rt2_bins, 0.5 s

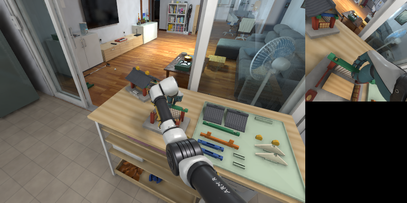R 690 -315 115, 3 -2 -100, 73 -68 3, 11, tips 15 33 124, 23 59 126, 6 59 125, -10 42 56, -22 42 51. Base. Camera 94 -27 630, 77 -22 -60, -27 -96 1

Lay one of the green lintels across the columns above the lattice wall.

0 129 128 134 128 128 128 198 126 112 132 129 140 130 128 139 130 128 128 128 128 128 128 128 128 128
